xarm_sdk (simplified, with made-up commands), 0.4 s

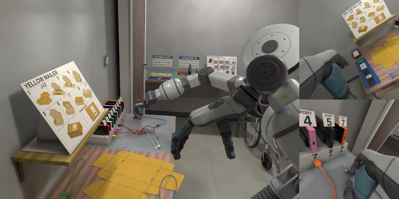R 796 -735 14, 22 12 -97, 46 -89 -1, 10, tips 24 37 133, 26 80 135, 9 54 93. L 457 450 479, 0 0 -100, -100 0 0, 119, tips 21 14 152, 30 -130 154, 6 -130 154. Base. Camera 566 998 825, 7 -94 -35, -100 -8 2
right.set_servo_cartesian([795.8, -735.2, 13.8, -179.5, -14.3, 27.1])
right.set_gripper_position(72)
right.move_thumb(24.0, 36.6, 133.5)
right.move_index(26.0, 79.7, 135.0)
right.move_middle(8.8, 54.5, 92.7)
left.set_servo_cartesian([457.1, 449.7, 478.9, -180.0, 0.0, -89.7])
left.set_gripper_position(850)
left.move_thumb(21.4, 13.5, 151.9)
left.move_index(29.9, -129.6, 153.6)
left.move_middle(5.8, -130.1, 154.5)
base.move(0.0, 0.0, 0.0)

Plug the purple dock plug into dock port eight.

right.set_servo_cartesian([790.2, -729.6, 5.8, -179.0, -14.2, 27.0])
right.set_gripper_position(73)
right.move_thumb(24.6, 36.7, 133.2)
right.move_index(25.3, 80.2, 135.8)
right.move_middle(8.8, 54.5, 92.8)
left.set_servo_cartesian([457.7, 449.0, 478.9, -180.0, 0.1, -89.7])
base.move(0.1, 0.0, 0.0)
